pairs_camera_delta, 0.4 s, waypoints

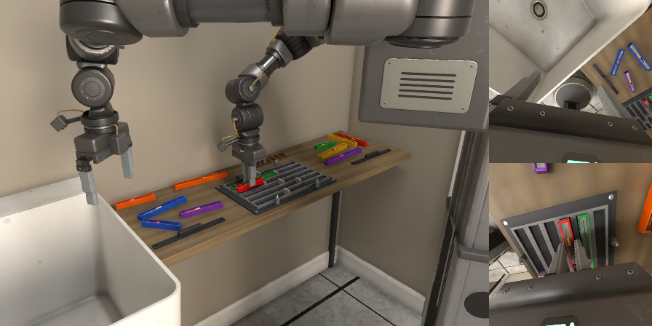R 15 55 1256, 3 91 41, -61 -31 73, 17. L -274 45 828, 2 91 41, 33 -39 86, 110. Base. Camera 597, -2 -91 -41

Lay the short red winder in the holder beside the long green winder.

R: position x=+0 y=+8 z=+4 grip=-6 | L: position x=+0 y=+0 z=+0 | base forward=+0 left=+0 turn_left=+0.0
